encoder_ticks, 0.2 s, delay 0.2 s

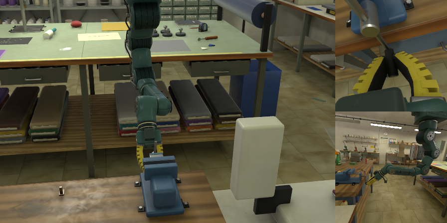R joints -7 -40 51 85 -7 -47 9, 440 -26 -21, 76 0 -65, 1 -100 0, 13. Torso joints 296. Base. Camera 1467 -145 656, -90 15 -41, 16 99 1
1967,1597,2626,3012,1967,1517,2152,13,296,0,0,2048

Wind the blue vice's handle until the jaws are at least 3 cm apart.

2105,1592,2719,3080,2099,1367,1985,4,297,0,0,2048
